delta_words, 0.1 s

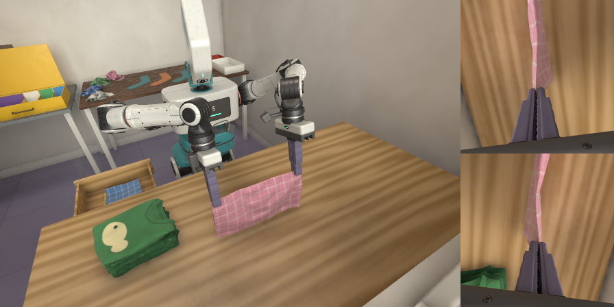R -70 482 437, 11 96 -25, 40 -27 -87, 2. L 186 480 553, 12 96 -25, -40 27 87, 2. Base. Camera 1450, -3 59 81, 100 6 0

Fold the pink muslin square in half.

R near 1 tipaway 0 close 2 L right 1 up 1 tipaway 0 close 2 B500500500
